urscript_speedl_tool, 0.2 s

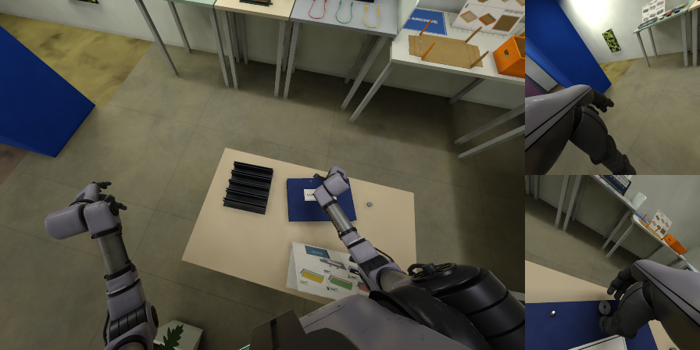R 335 857 311, 1 100 -1, 56 0 83, 39, tips 14 20 124, 23 73 125, 5 74 125, -11 40 66, -27 38 59. L -556 654 168, 0 99 15, 70 10 -71, 96, tips 15 12 123, 26 -105 124, 5 -106 125, -16 -106 122, -40 -102 103. Base. Camera 1702, 0 93 36, 100 0 0

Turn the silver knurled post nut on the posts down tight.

speedl(in_tool([0.002, -0.001, 0.001, 0.01, 0.02, -2.01]), a=5) # right
rq_move(152) # right
set_thumb([0.000, 0.000, 0.000]) # right
set_index([0.000, 0.000, 0.000]) # right
set_middle([0.000, 0.000, 0.000]) # right
set_ring([0.000, 0.000, 0.000]) # right
set_little([0.000, 0.000, 0.000]) # right
speedl(in_tool([0.000, 0.000, 0.000, 0.00, 0.00, 0.00]), a=5) # left
rq_move(0) # left
set_thumb([0.000, 0.000, 0.000]) # left
set_index([0.000, 0.000, 0.000]) # left
set_middle([0.000, 0.000, 0.000]) # left
set_ring([0.000, 0.000, 0.000]) # left
set_little([0.000, 0.000, 0.000]) # left
set_base([0.000, 0.000, 0.00])
